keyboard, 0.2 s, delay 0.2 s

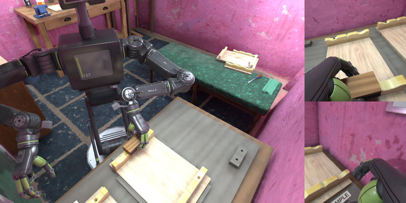R -360 620 243, 42 86 -29, -20 -22 -95, 56, tips 15 11 124, 23 82 125, 7 82 126, -10 40 66, -22 39 60. L -77 699 456, -26 89 -37, -82 -1 57, 44, tips 12 -15 124, 24 -74 125, 7 -76 125, -10 -43 56, -22 -42 51. Base. Camera 797, 0 69 72, 100 -1 0

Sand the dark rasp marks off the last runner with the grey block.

R> d1 L> a16 s19 x15
